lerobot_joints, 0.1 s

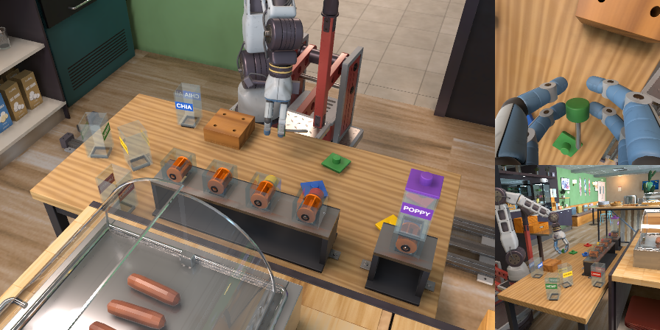R joints -41 -11 133 -8 49 -159, 593 202 80, 20 3 -98, -89 -41 -19, 22, tips 18 -19 146, 18 19 146, -18 21 147, -18 -21 147. Torso joints 165. Base. Camera 1538 699 865, -65 -40 -65, -52 86 -1
{"j1.pos": -40.5, "j2.pos": -11.1, "j3.pos": 132.7, "j4.pos": -7.8, "j5.pos": 48.9, "j6.pos": -159.2, "grip.pos": 17, "thumb_x.pos": 18.4, "thumb_y.pos": -18.9, "thumb_z.pos": 146.5, "index_x.pos": 18.4, "index_y.pos": 18.8, "index_z.pos": 146.4, "middle_x.pos": -18.4, "middle_y.pos": 21.2, "middle_z.pos": 146.8, "ring_x.pos": -18.4, "ring_y.pos": -21.4, "ring_z.pos": 147.0, "t1.pos": 164.7, "forward.pos": 0.0, "left.pos": 0.0, "turn_left.pos": 0.0}

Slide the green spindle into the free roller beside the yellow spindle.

{"j1.pos": -38.6, "j2.pos": -9.4, "j3.pos": 130.2, "j4.pos": -6.6, "j5.pos": 50.8, "j6.pos": -152.1, "grip.pos": 17, "thumb_x.pos": 18.4, "thumb_y.pos": -19.1, "thumb_z.pos": 146.5, "index_x.pos": 18.4, "index_y.pos": 19.2, "index_z.pos": 146.5, "middle_x.pos": -18.4, "middle_y.pos": 8.7, "middle_z.pos": 142.8, "ring_x.pos": -18.4, "ring_y.pos": -8.4, "ring_z.pos": 143.0, "t1.pos": 164.7, "forward.pos": 0.0, "left.pos": 0.0, "turn_left.pos": 0.0}
